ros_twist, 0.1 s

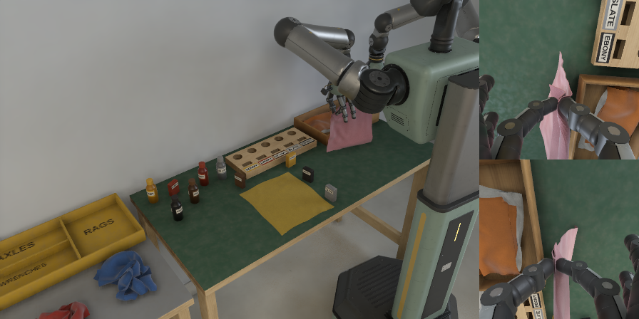R 467 -138 231, 0 1 -100, -99 -14 0, 0, tips 0 -14 144, 23 78 145, 0 3 145, -23 78 145. L 431 80 219, 0 0 -100, 99 15 0, 0, tips 0 9 146, 23 -77 145, 0 -8 148, -23 -78 145. Base. Camera -824 1104 1083, 75 -34 -57, -45 -89 -6

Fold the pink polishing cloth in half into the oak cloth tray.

right_twist: {linear: {x: 0.035, y: -0.057, z: 0.093}, angular: {x: 0.00, y: 0.00, z: 0.00}}
right_gripper: {position: 0.000}
right_thumb: {thumb_x: 0.000, thumb_y: 0.000, thumb_z: 0.000}
right_index: {index_x: 0.000, index_y: 0.000, index_z: 0.000}
right_middle: {middle_x: 0.000, middle_y: 0.000, middle_z: 0.000}
right_ring: {ring_x: 0.000, ring_y: 0.000, ring_z: 0.000}
left_twist: {linear: {x: 0.049, y: -0.060, z: 0.119}, angular: {x: 0.00, y: 0.00, z: 0.00}}
left_gripper: {position: 0.000}
left_thumb: {thumb_x: 0.000, thumb_y: 0.000, thumb_z: 0.000}
left_index: {index_x: 0.000, index_y: 0.000, index_z: 0.000}
left_middle: {middle_x: 0.000, middle_y: 0.000, middle_z: 0.000}
left_ring: {ring_x: 0.000, ring_y: 0.000, ring_z: 0.000}
cmd_vel: {linear: {x: 0.000, y: 0.000}, angular: {z: 0.00}}
